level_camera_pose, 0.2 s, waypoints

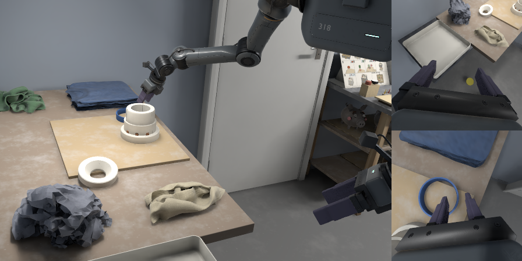R -175 647 1680, -42 87 28, 55 0 83, 40. L 295 437 648, -70 67 25, 45 14 88, 94. Base. Camera 735, 4 42 91, 100 -9 0
R456662670458587528555500583040 L574609412430567525545514588094 B500500500

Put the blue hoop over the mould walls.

R456665670459587529557500582040
